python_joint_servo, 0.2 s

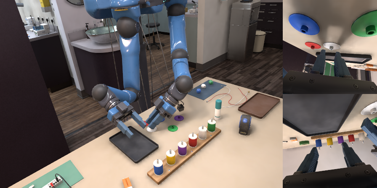R joints 70 4 123 55 -92 -49, 393 -534 78, 88 -1 -48, 1 100 -1, 64. L joints -53 52 44 43 -77 -69, 372 -430 31, -36 -63 -68, 87 -50 0, 26. Torso joints 592. Camera 880 -962 582, -63 62 -48, 74 67 -11
right.servo_j([1.217, 0.062, 2.143, 0.966, -1.599, -0.860])
right.gripper.move(0.064)
left.servo_j([-0.933, 0.901, 0.768, 0.759, -1.345, -1.212])
left.gripper.move(0.026)
torso.move(0.592)

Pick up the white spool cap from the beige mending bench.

left.servo_j([-0.932, 0.902, 0.744, 0.763, -1.328, -1.230])
left.gripper.move(0.023)
